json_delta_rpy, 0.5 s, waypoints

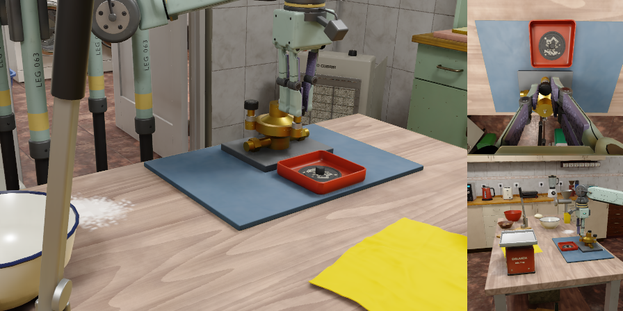R 723 49 113, 0 0 -100, -9 -100 0, 21. Camera 1341 -631 371, -70 61 -36, 65 76 2

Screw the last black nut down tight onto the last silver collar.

{"arm": {"position": {"x": -0.4, "y": -0.1, "z": -0.1}, "rotation": {"roll": 0.0, "pitch": -0.1, "yaw": -26.8}, "grip": 0.30}}
